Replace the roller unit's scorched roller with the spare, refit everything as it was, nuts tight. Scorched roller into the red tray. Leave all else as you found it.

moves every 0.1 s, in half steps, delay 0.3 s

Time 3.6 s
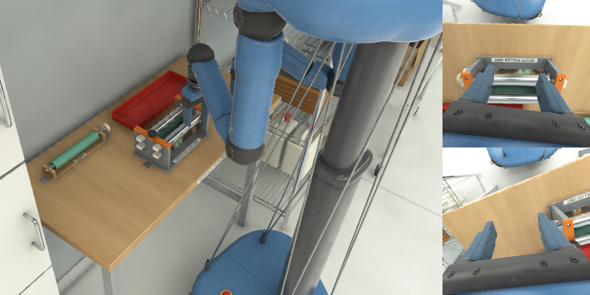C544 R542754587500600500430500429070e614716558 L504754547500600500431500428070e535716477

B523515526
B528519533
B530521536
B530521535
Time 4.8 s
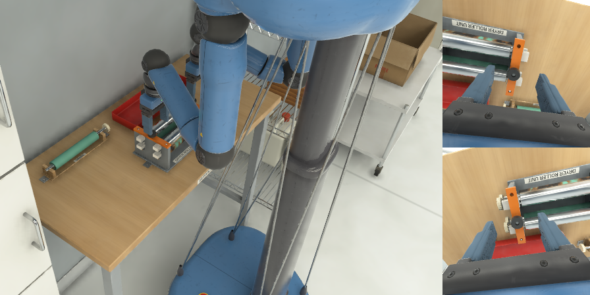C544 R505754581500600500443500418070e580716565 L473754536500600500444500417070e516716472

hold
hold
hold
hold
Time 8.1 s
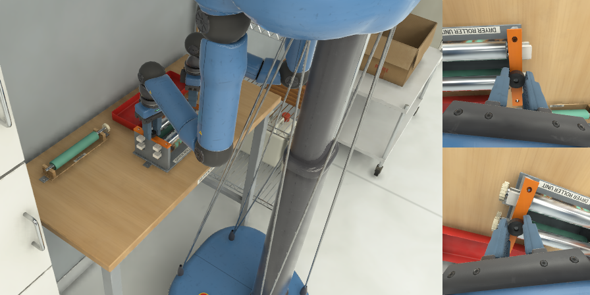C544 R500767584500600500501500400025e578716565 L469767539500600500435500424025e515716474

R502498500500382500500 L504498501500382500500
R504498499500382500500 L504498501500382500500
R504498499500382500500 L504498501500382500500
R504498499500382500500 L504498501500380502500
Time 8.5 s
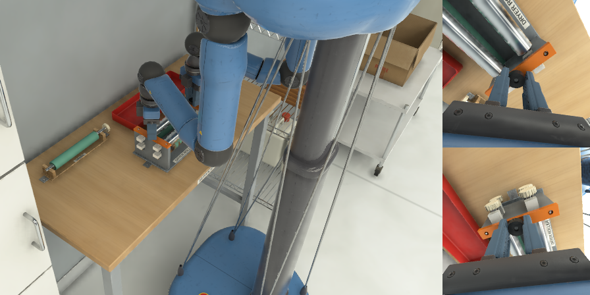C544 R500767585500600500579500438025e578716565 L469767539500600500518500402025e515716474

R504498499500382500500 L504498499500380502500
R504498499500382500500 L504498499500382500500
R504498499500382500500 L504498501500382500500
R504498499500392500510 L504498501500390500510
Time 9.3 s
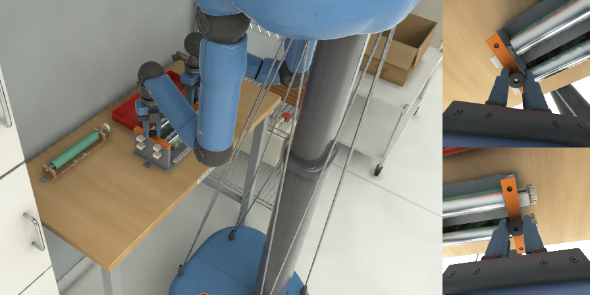C544 R500767585500600500550500587025e577716565 L469767539500600500595500532025e515716474

hold
hold
hold
hold
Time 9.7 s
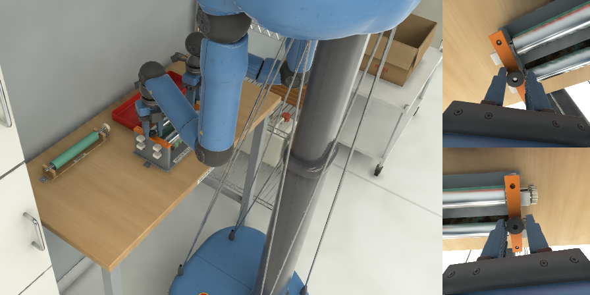C544 R501767584500600500546500589033e578716565 L470767539500600500593500537032e515716474

hold
R500500500
hold
hold
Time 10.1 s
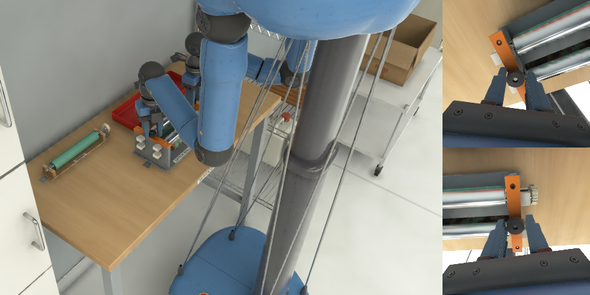C544 R501767584500600500546500589033e578716565 L470767539500600500593500537032e515716474

hold
R498500500500550500500 L500500500500550500500
R498500500500600500500 L500500500500600500500
R500498500500616500500 L500500500500616500500
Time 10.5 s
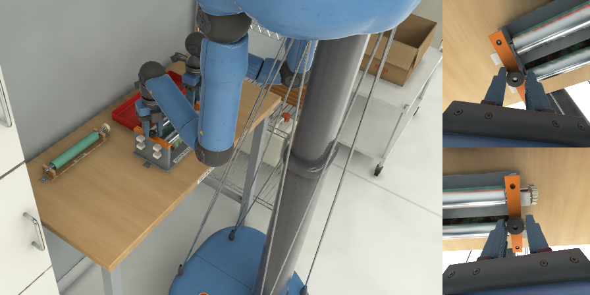C544 R501767584500600500546500589033e578716565 L470767539500600500593500537032e515716474

R500498500500616500500 L500500500500616500500
R500500500500618500500 L500500500500618500500
R500500500500618500500 L500500500500618500500
R502500500500618500500 L500500500500618500500
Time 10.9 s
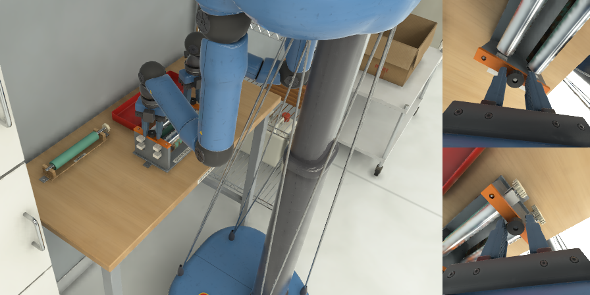C544 R500767585500600500592500538033e578716565 L470767539500600500595500468032e515716474

R500500500500618500500 L500498500500618500500
R500500500500616500500 L500498500500618500500
R500498500500616500500 L500500500500616500500
R500498500500618500500 L502500500500616500500
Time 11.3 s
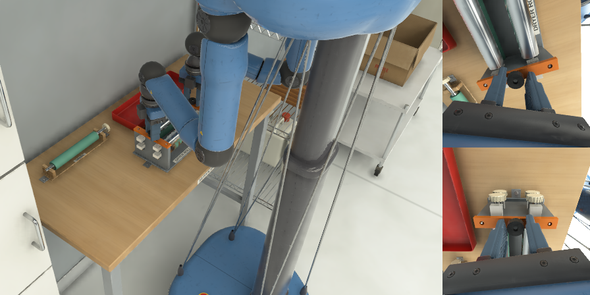C544 R501767585500600500587500451033e578716565 L470767539499600500534500406032e515716474

R500500500500618500500 L502500500500618498500
R500500500498618500500 L500500500498618500500
R500500500498618500500 L500500500500618500500
R502500500500616498500 L500500500500618500500
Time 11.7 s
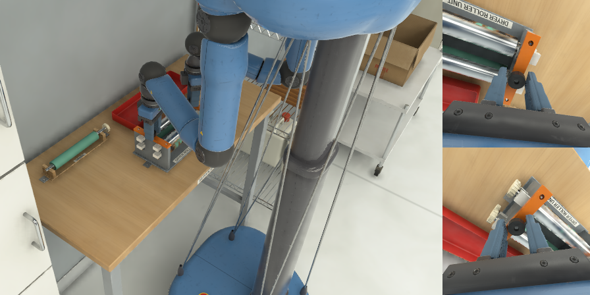C544 R500767585500600500517501401033e578716565 L470767539500600500448500415032e515716474

R502500498500618498500 L500498500500618500500
R500498498500618500500 L500498500500618500500
R500498500500618500500 L500500500500618500500
R500500500500618500500 L500500500500616500500
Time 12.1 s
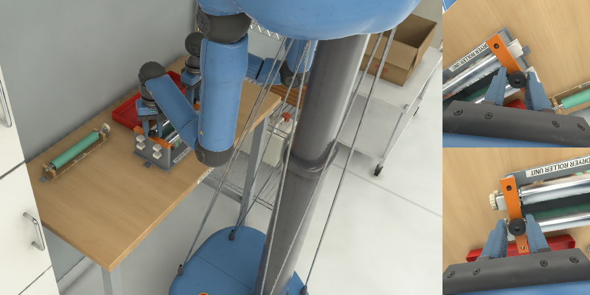C544 R501767585500600500434500425033e578716565 L470767539500600500401500488032e515716474

R500500500500618500500 L500500500500616500500
R500500500500616500500 L500500500500618500500
R500500500500616500500 L500500500500618502500
R500500500500618500500 L500498500500618502500
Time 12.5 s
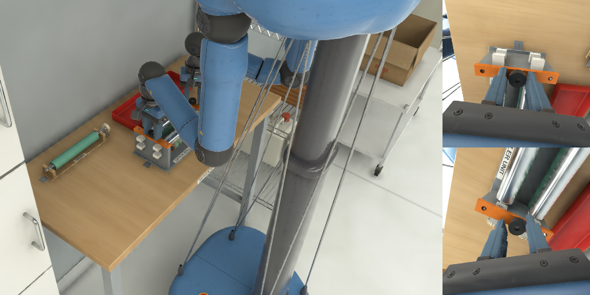C544 R501767584500600500400500495033e578716565 L470767539500600500421500561032e515716474

R500498500500618500500 L500498500500618500500
R500498500500618500500 L500500500500618500500
R500500500500610500483 L500500500500608500483
R500500500500568500500 L500500500500568500500
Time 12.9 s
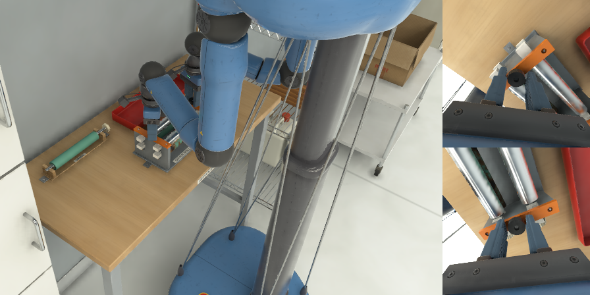C544 R500767584500600500433500574033e578716565 L470767539500600500499500600032e515716474

L500500500500524500500
hold
R500500502500500500500
hold
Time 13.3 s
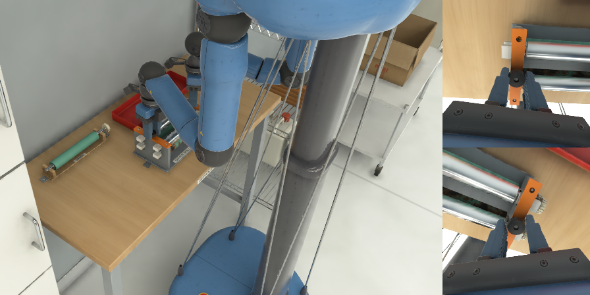C544 R500767584500600500501500600033e578716565 L469767539500600500566500575026e515716474

R500500500500492500500 L502500502500492500500
R500500500500450500500 L502500502500450500500
R500500500500406500500 L502500502500404500500
R500500500500386500500 L502500502500384500500
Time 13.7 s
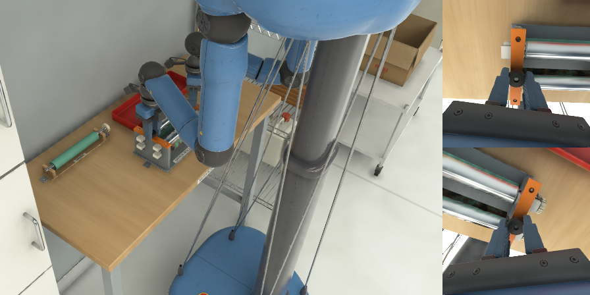C544 R500767584500600500501500600025e578716565 L469767539500600500567500574025e515716474

R502500500500382500500 L502500502500380500500
R502500500500382500500 L502500500500380500500
R502500500500382500500 L502500500500380500500
R502500500500382500500 L502500500500382500500
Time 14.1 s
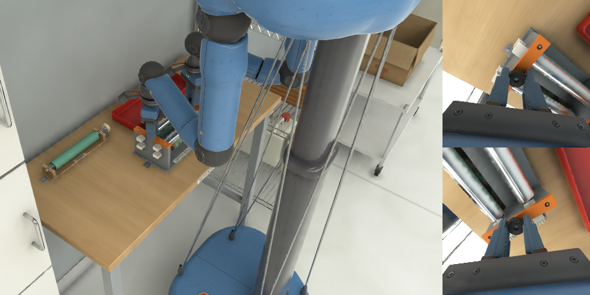C544 R500767585500600500437500577025e577716565 L470767539500600500504500600025e515716474

R502500500500382500500 L502500500500382500500
R502500500500384500500 L502500500500382500500
R502500500500384500500 L502500498500382500500
R504500499498382500500 L503500497500384500500
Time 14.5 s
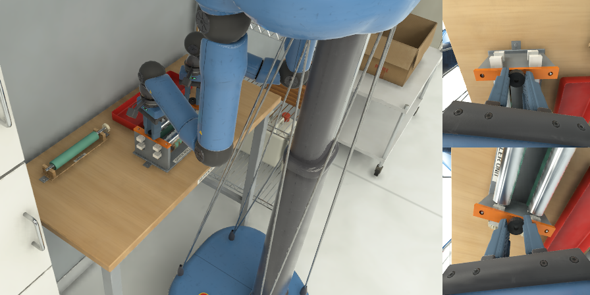C544 R500767585500600500400500499025e577716565 L469767539500600500424500565025e515716474

R504500499498382500500 L503500497500382500500
R504500499500382500500 L503500497500382500500
R504500499500382502500 L505500497500382500500
R504500499500382502500 L505500497500382500500
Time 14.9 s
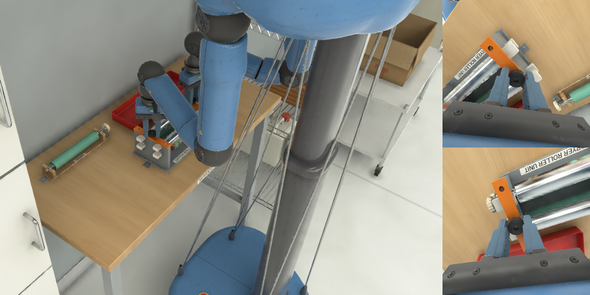C544 R500767585500600500439500421025e577716565 L469767539500600500402500481025e515716474

R504500499500382500500 L506500499500382500500
R504500501500382500500 L506500499500382500500
R504500501500382500500 L506500499500382500500
R504500501500384500500 L506500499500384500500
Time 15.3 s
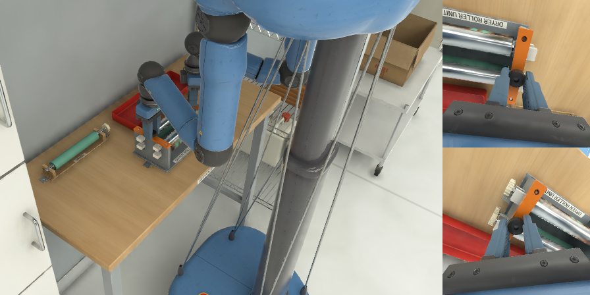C544 R500766584500600500523500403025e578716565 L469767539500600500453500411025e515716474

R504500501500384500500 L506500501500384498500
R502500502500382500500 L506500501500382498500
R502500502500382500500 L506500501500382500500
R502500502500382502500 L506500501500382500500
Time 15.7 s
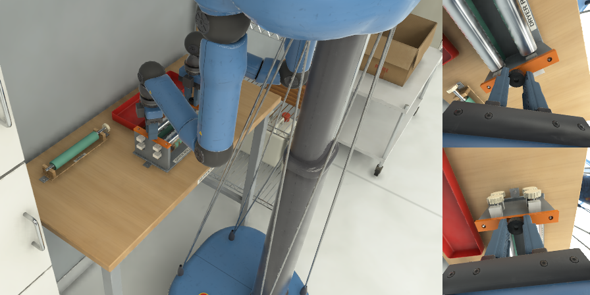C544 R500766584500600500590500457025e578716565 L469767539499600500540500408025e515716474

R502500502500382502500 L507500503502382500500
R502500502500382502500 L505500503502382500500
R502500502500390502510 L505500503502392500510
R502500502500432500508 L505500503500432500507
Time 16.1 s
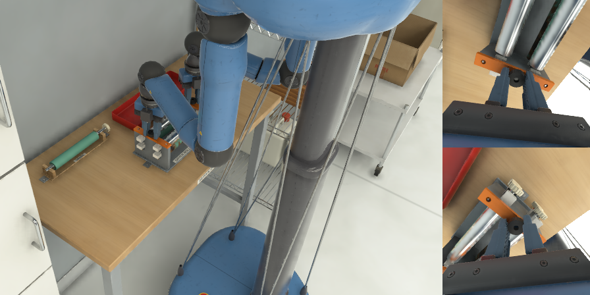C544 R500766584500600500594500534025e577716565 L469766539500600500593500464025e515716474

R502500502500476500500
hold
R500498500 L500498500
hold
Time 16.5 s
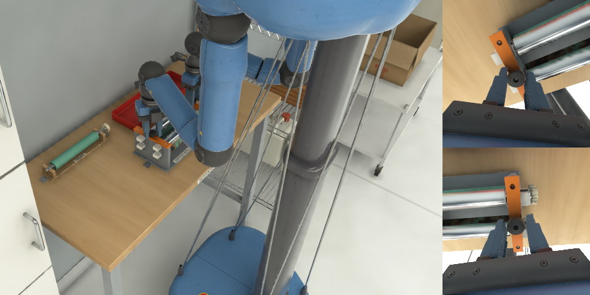C544 R501766584501600500546500589035e577716565 L470767539500600499593500537035e515716474

hold
hold
hold
R500500500
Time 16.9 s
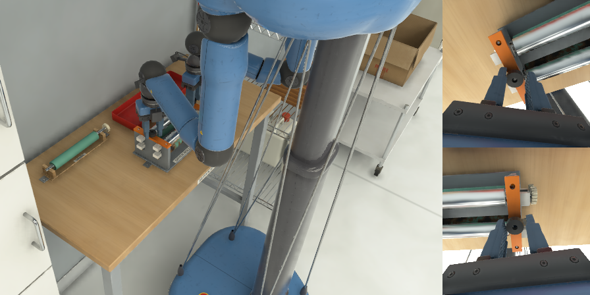C544 R501766585500600500545500589033e578716565 L470766539500600500593500537032e515716474

hold
hold
R500500500500550500500 L500500500500548500500
R500500500500600500500 L500500500500598500500
R500500500500616500500 L500500500500616500500
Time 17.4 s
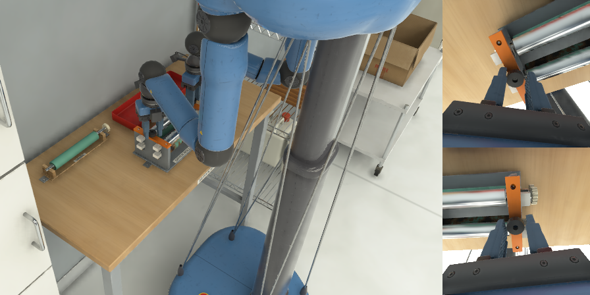C544 R501766585500600500545500589033e578716565 L470766539500600500593500537032e515716474

R500500500500616500500 L500500500500618500500
R500500500500618500500 L500500500500618500500
R500500500500618500500 L500500500500618500500
R500498500500618500500 L500498500500618500500
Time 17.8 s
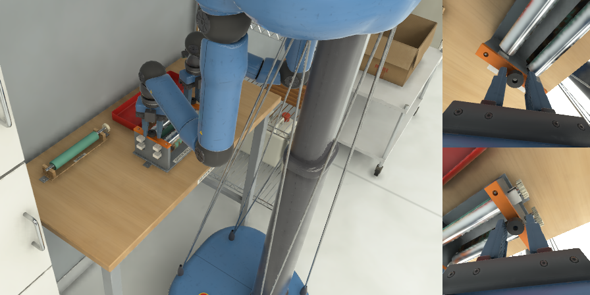C544 R500766585500600500588500548033e578716565 L470766539500600500598500479032e515716474

R500498500500618500500 L500498500500616498500
R502500500500616498500 L500500500500616498500
R502500500500616498500 L500500500500618500500
R500500500500618500500 L500500500500618500500
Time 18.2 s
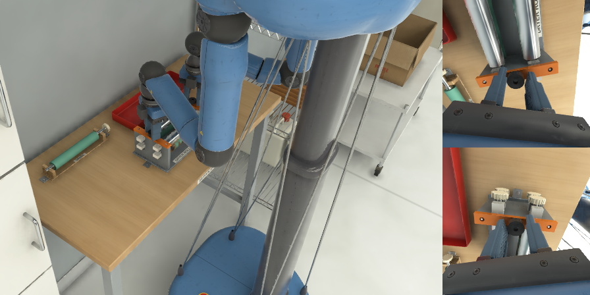C544 R500766585500600500596500472033e578716565 L470766539499600500554500416032e515716474

R498500500500618500500 L502500500500618500500
R500500500500618500500 L502500500500618500500
R500498500500618500500 L500500500500618500500
R500498498500616500500 L500500500500616500500
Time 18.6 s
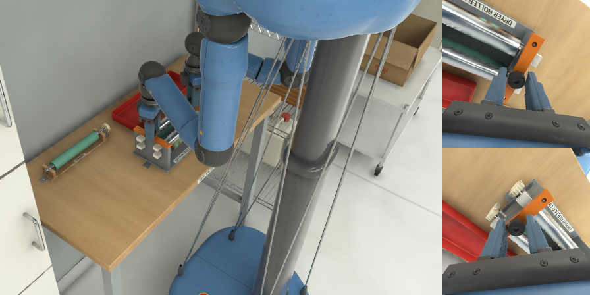C544 R501766585500600500528500404033e578716565 L470766539500600500457500410032e515716474

R500500500500616500500 L500498500500616500500
R500500500500618500500 L500498500500618500500
R500500500500618500500 L500500500500618500500
R500500500500618500500 L500500500500618500500
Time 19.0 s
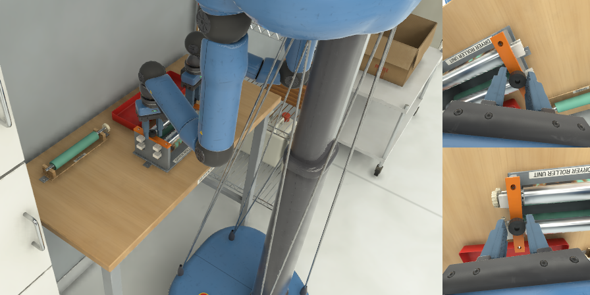C544 R500766584500600500442500418033e577716565 L470767539500600500403500477032e515716474

R500500500500618500500 L500500500500618500500
R500500500500618500500 L500500500500616502500
R500500500500618500500 L500500500500616502500
R500498500500616500500 L500498500500618500500
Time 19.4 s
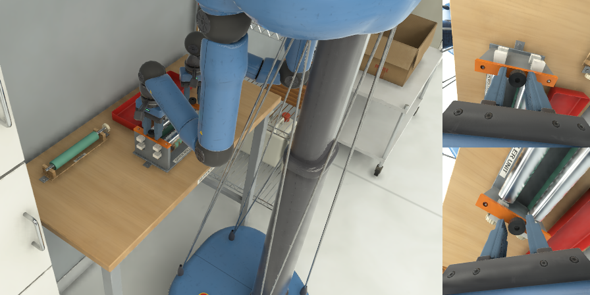C544 R500766585500600500401500483033e577716565 L470766539500600500415500552032e515716474

R500498500500616500500 L500498500500618500500
R500500500500618500500 L500500500500618500500
R500500500500610500483 L500500498500610500483
R502500500500568500500 L500500500500568500500
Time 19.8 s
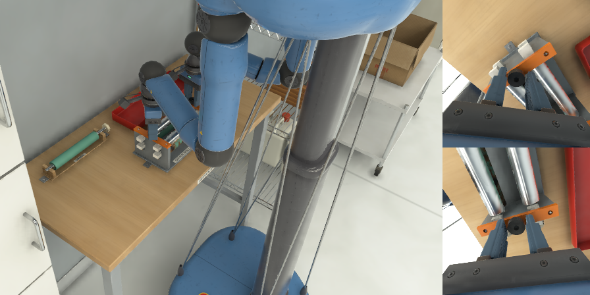C544 R500766585500600500433500574033e577716565 L470766539500600500499500600032e515716474

hold
hold
R500500500500500500500
hold
